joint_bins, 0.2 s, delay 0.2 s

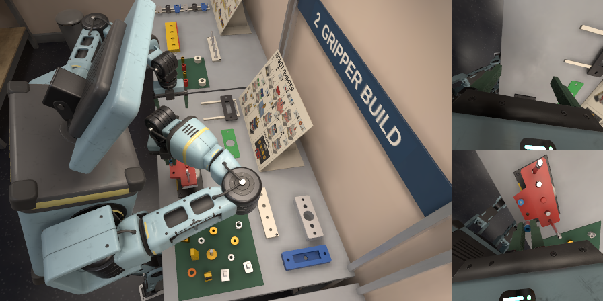R joints 114 4 -87 121 -87 92 -128, 268 39 146, 0 -1 -100, 91 -41 0, 13. L joints 124 71 -103 133 -88 86 -43, 358 304 129, 0 0 -100, 97 -25 0, 102. Torso joints 449. Base. Camera 204 -510 971, 26 51 -82, 91 -41 3

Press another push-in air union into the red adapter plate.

123 128 121 128 120 125 128 1 128 128 128 128 128 128 128 236 128 128 128 128
